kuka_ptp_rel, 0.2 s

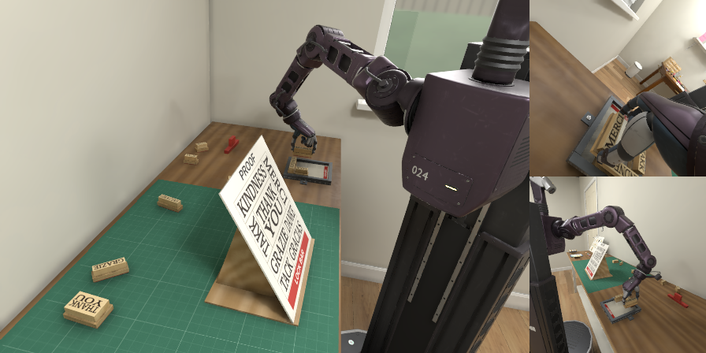R joints 37 111 -120 72 -41 66 -26, -71 -576 866, 1 0 -100, -71 71 0, 42, tips 13 2 105, 12 75 105, 5 37 56, -8 35 50, -18 34 45. Torso joints 671. Base. Camera 692 266 1363, -51 -71 -48, -83 55 7

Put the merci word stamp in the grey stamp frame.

PTP_REL {A1 -0.07, A2 -0.91, A3 -0.54, A4 0.02, A5 -0.45, A6 -1.11, A7 0.05}
GRIP(26.5)
